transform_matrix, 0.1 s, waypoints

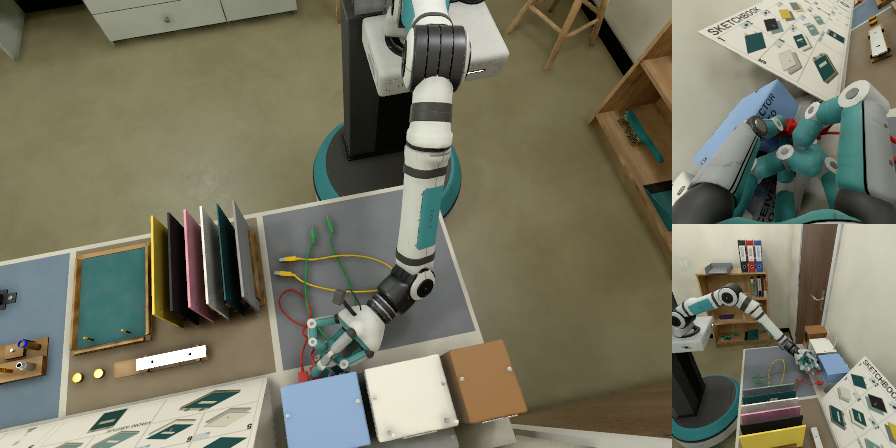R 781 -372 93, 52 -85 -9, -2 10 -99, 7, tips 0 -9 148, 26 -8 108, 7 10 148, -5 11 148, 20 7 93. Base. Camera 859 -324 927, -40 4 -91, 19 98 -4
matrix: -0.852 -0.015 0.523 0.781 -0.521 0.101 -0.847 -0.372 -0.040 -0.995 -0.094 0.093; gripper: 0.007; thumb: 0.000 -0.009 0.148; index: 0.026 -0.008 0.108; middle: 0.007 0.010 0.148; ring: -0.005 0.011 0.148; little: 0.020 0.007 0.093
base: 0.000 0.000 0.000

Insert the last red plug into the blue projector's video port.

matrix: -0.842 -0.021 0.539 0.788 -0.539 0.041 -0.841 -0.372 -0.004 -0.999 -0.046 0.094; gripper: 0.001; thumb: 0.000 0.009 0.137; index: 0.026 -0.008 0.109; middle: -0.002 -0.003 0.139; ring: 0.001 -0.001 0.141; little: 0.020 0.006 0.093
